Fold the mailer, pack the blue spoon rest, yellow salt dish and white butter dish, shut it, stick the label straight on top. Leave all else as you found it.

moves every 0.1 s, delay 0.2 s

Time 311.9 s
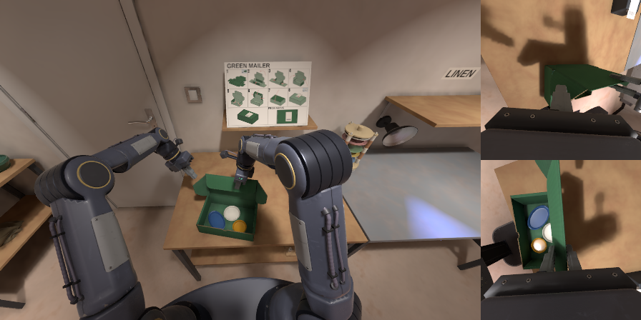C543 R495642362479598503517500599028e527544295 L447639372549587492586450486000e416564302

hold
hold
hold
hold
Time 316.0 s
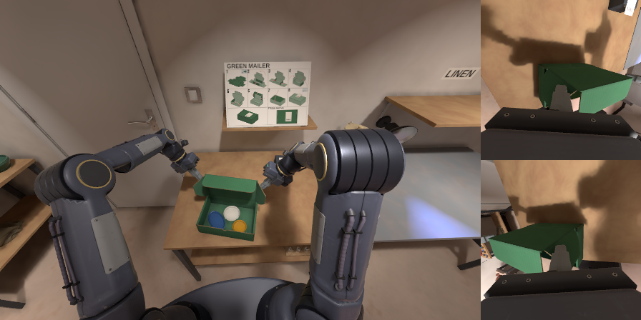C543 R521640358451587508586550486000e540540293 L454639370549587492586450485000e418561301

R491504488 L505505485
R492508477 L500508475
R491512469e502495486 L499513468
R491516467500500500500 L499516466
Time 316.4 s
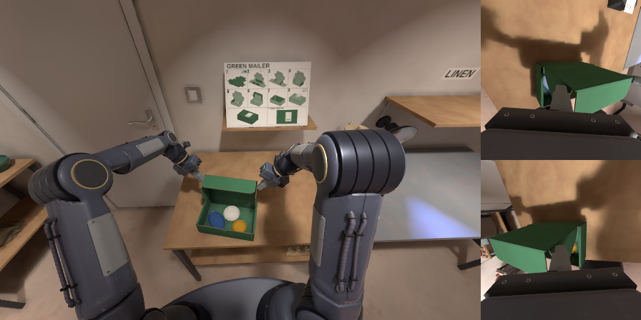C543 R518640356451587508586550486000e539540292 L456640366549587493586451485000e418560300

R491520468 L499520467
R491524468 L499523467
R491527471 L499526470
R492529474 L500529473
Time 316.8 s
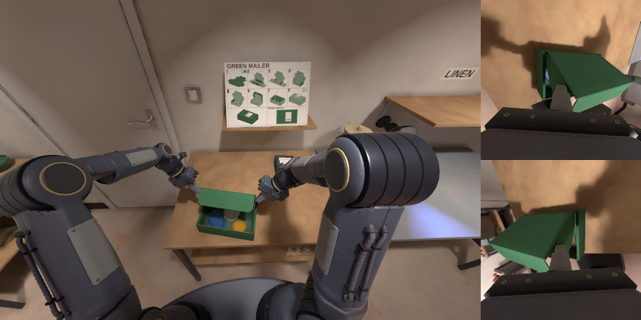C543 R516646344451587509586550485000e542537286 L454646354549587493586451485000e414555293

R493531478 L501531478
R494532481e495509523 L501532481
R495530486e495511525 L502530485
R496524490e496511523 L503524489
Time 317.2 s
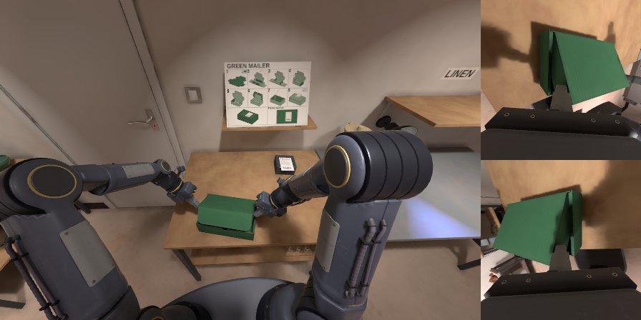C543 R515658334451587509586549485000e543538289 L452658344549587492586451485000e411555291

R497509496 L504508495
R498493500 L504492499
R499480506 L504480505
R501475508 L504475508
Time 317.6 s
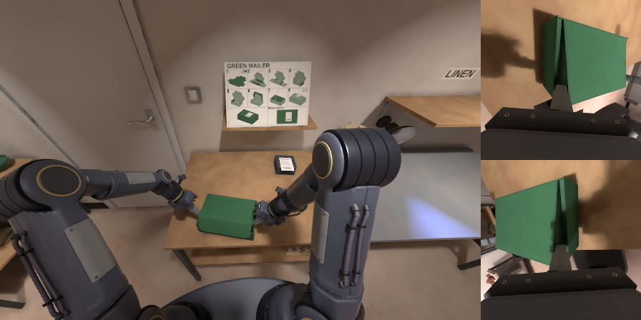C543 R514665331452587508586549485000e542542295 L452665341549587492586451486000e410558292

R507480506 L497480508
R512487503 L491487507
R511494501 L490495504
hold
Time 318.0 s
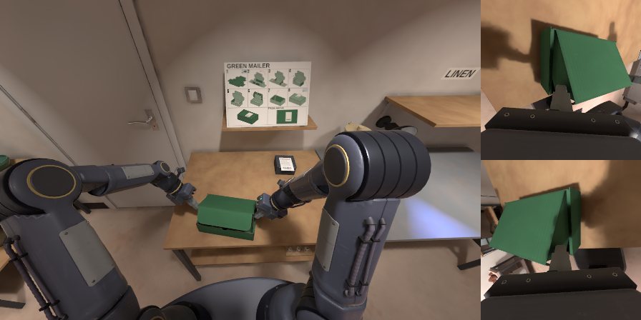C543 R516657334451587508586549486000e543539289 L451657344549587492586450485000e411555290

hold
hold
R516498498500507507510 L498489500503510502510
R532498499500515515500 L495477500506521505520
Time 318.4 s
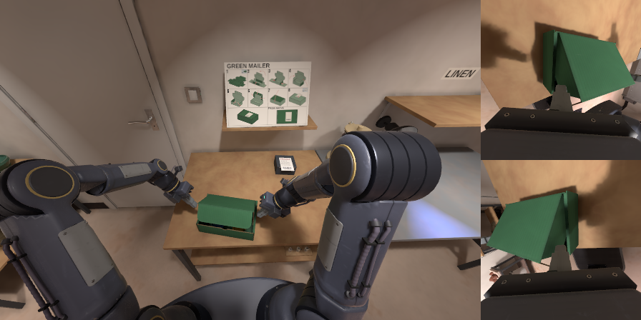C543 R518656334451587508586550486000e545538288 L449656345549587492585450485000e410556290

R546499514501520521500e534512521 L494467501510529507500
R547502531501521521514e523522538 L494465500511532508532
R543505548501519519500 L498470499511534508500
R536506555500517516504 L506477497510534508533
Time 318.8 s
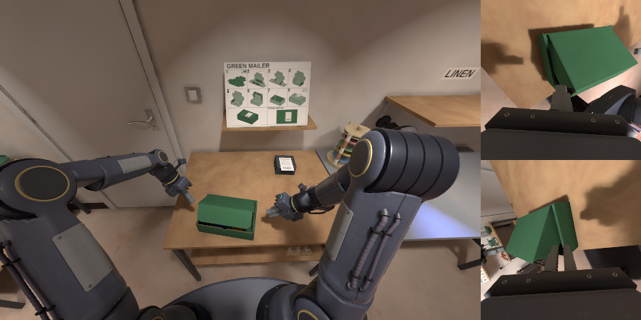C543 R531655338437575520568566470014e555540291 L447646346540591487580459456003e412553288

R534507559500516516500 L519486494511534508500
R534507559500516516504 L530493492511534508515
R535507559501515515500 L538500490511535508500
R534507559501515515504e519541531 L541502490511534508511
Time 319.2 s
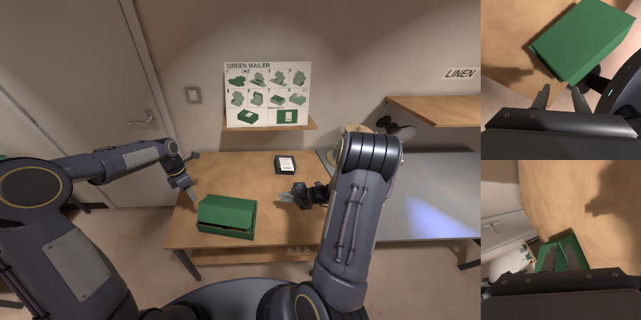C543 R546658360427558537542580456022e562553310 L451638344522597487552477418050e416549284

R534507560500516515500e519543527 L542503489511534507500
R533508559500516515500e519543523 L539503490510531507507
R529512558501514513500e518546521 L534503491509527506500
R522517553501510510500 L526501494507521505500
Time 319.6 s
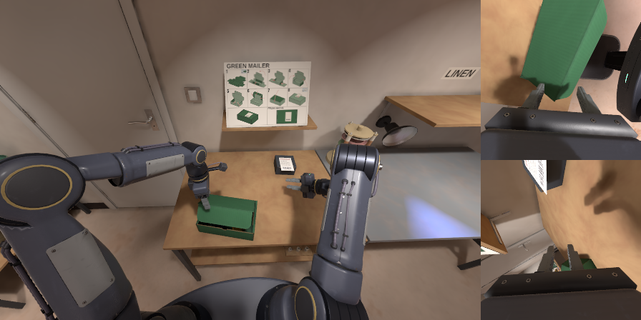C543 R560662384426543552514586450026e570569322 L468639341507600495509494401071e423547285

R512519543500506506500 L514501496504512502500
R505517531500504502503
R500510516500502500500
hold
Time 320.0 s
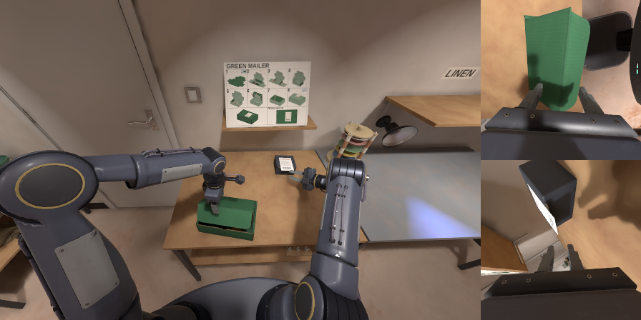C543 R569669404428533561497587450026e576588330 L477640338500600502484502401072e428546286

L499499499500500500500
R498499499500500500503
hold
hold
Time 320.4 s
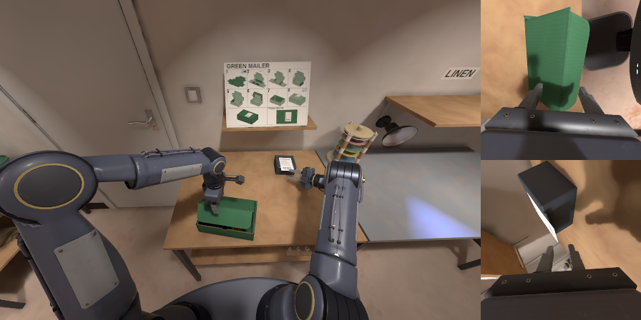C543 R569671407429533562497587450029e577593331 L477640339500600502484502401072e428546286

hold
hold
hold
R499498499
L498499499
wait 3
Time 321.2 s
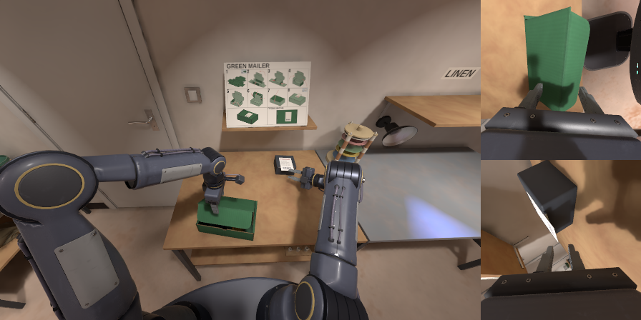C543 R569671407429533562497587450029e577593331 L477640339500600502484502401072e428546286

L499513498502500500500
L499527497504500499500
L499532497504501499500
L498526498504501499500
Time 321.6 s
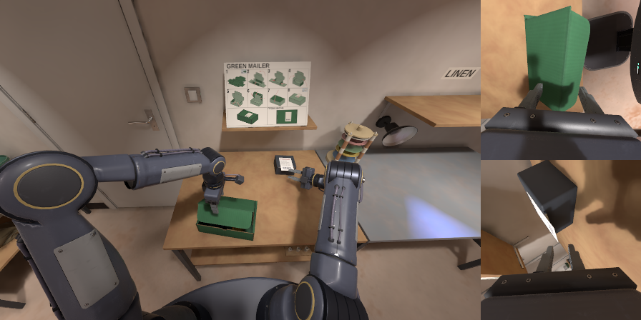C543 R569671407429533562497587450029e577593331 L477642339501600503484503401072e428546287

L499520501
L500515505
L501512508499500500500
L501512508498500501500
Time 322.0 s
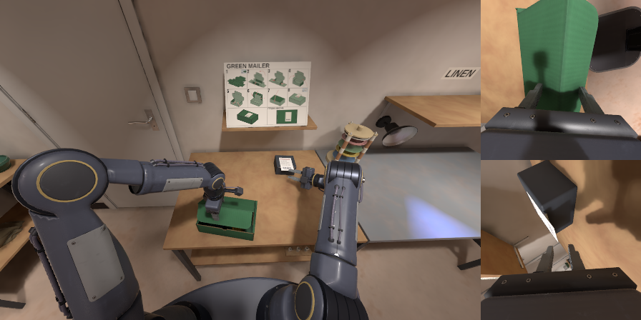C543 R569671407429533562497587450029e577593331 L476653338502600508483508402072e430548290

L500511506
L500512503501500500500
L499513499505500499500
L498515496510500498500
